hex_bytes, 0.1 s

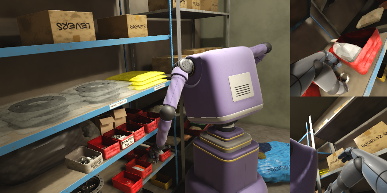R 598 326 1789, -79 6 -61, -51 -62 60, 83, tips 17 -11 104, 26 92 107, 7 92 107. L 3 865 1429, -4 100 7, 50 8 -86, 46, tips 17 -9 106, 26 -71 107, 7 -71 107. Camera 898, -2 26 96, 100 8 0

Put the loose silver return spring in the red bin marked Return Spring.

8008008008008008000008008008008008008008008008008008008217DB8027FA714800800800800800800800800800
